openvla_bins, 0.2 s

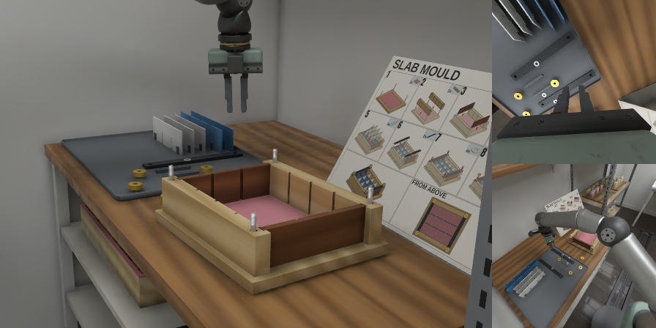R -20 -123 1297, 2 95 30, 100 -3 1, 18. Base. Camera 400, 2 -96 -29

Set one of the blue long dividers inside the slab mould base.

122 117 164 128 103 119 42 128 128 128
